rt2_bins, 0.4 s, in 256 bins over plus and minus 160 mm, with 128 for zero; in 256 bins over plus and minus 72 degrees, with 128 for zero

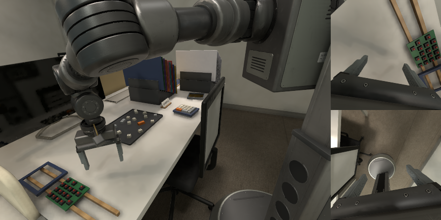R 351 -163 1035, 0 0 -100, 0 -100 0, 110. L -5 682 809, -1 0 -100, -22 98 0, 98. Camera -436 486 1184, 90 -4 -43, -7 -100 -6

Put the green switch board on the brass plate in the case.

0 128 128 128 128 128 128 0 75 170 127 128 127 186 28
